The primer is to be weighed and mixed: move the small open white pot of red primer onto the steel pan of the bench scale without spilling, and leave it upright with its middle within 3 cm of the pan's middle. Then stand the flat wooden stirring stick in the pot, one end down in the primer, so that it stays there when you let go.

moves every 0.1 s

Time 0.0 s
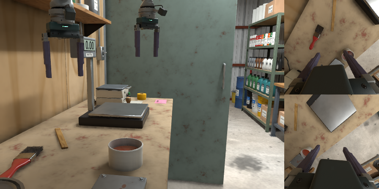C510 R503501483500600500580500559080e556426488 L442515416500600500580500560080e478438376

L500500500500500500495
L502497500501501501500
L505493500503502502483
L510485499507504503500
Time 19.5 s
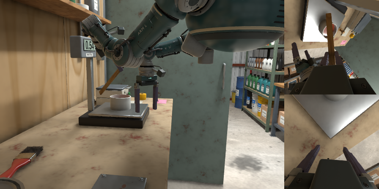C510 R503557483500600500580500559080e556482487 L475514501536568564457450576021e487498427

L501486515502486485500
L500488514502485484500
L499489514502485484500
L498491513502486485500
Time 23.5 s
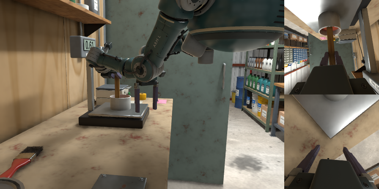C510 R503557483500600500580500559080e556482487 L470525511522539589403500524021e502508426

hold
hold
hold
hold
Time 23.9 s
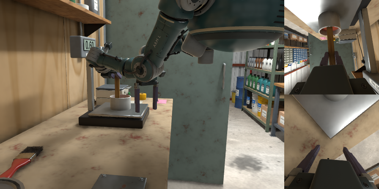C510 R503557483500600500580500559080e556482487 L470525511522539589403500524021e502508426

hold
hold
hold
L500500500500500500527
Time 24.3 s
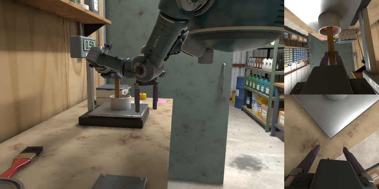C510 R503557483500600500580500559080e556482487 L470525511522539589403500524021e502508426

hold
hold
hold
hold
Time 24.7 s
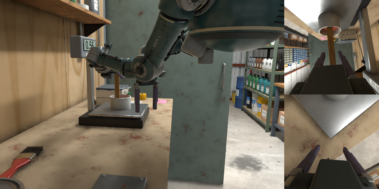C510 R503557483500600500580500559080e556482487 L470525511522539589403500524044e502508426

hold
L500499497
L499496493
L496491485500500500504
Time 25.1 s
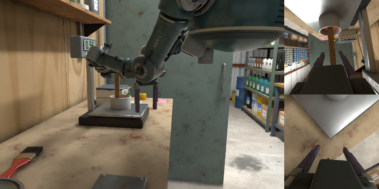C510 R503557483500600500580500559080e556482487 L470524510522539589403500524048e502508426

L493484475
L492479467500500500507
L491478465
L492480468
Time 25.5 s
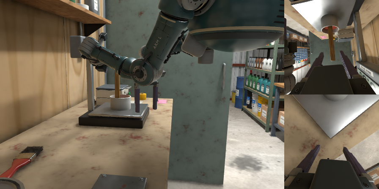C510 R503557483500600500580500559080e556482487 L466516497521539589403499523055e501510421

L494485476
L497491486
L499496494
hold
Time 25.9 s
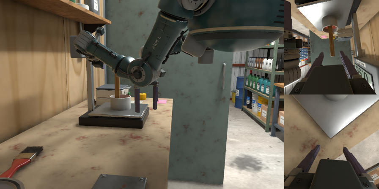C510 R503557483500600500580500559080e556482487 L465513492522539589403499524055e499511418

L500500500
hold
hold
hold
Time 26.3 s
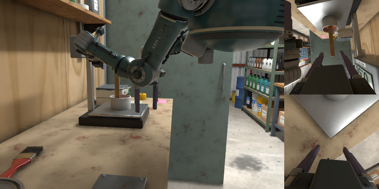C510 R503557483500600500580500559080e556482487 L465513492522539589403500524055e499511418

hold
hold
hold
hold
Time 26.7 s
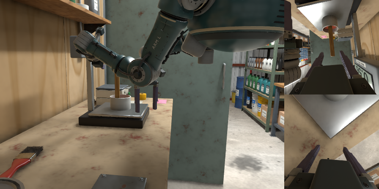C510 R503557483500600500580500559080e556482487 L465513492522539589403500524055e499511419

hold
hold
hold
hold
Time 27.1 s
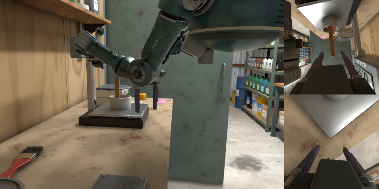C510 R503557483500600500580500559080e556482487 L465513492522539589403500524055e499511419

hold
hold
hold
hold
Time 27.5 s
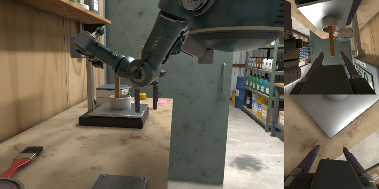C510 R503557483500600500580500559080e556482487 L465513492522539589403500524055e499511419

hold
hold
hold
hold
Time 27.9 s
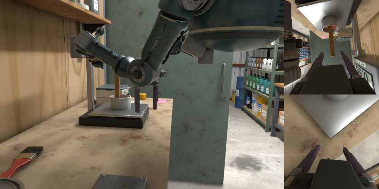C510 R503557483500600500580500559080e556482487 L465513492522539589403500524055e499511419

hold
hold
hold
hold
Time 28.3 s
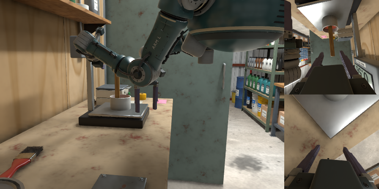C510 R503557483500600500580500559080e556482487 L465513492522539589403500524055e499511419

hold
hold
hold
hold
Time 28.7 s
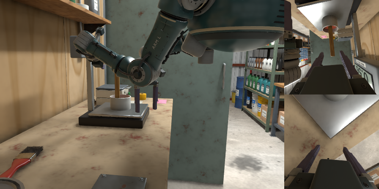C510 R503557483500600500580500559080e556482487 L465513492522539589403500524055e499511419

hold
hold
hold
hold
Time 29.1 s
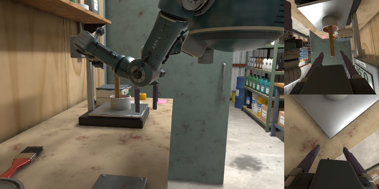C510 R503557483500600500580500559080e556482487 L465513492522539589403500524055e499511419

hold
hold
hold
hold
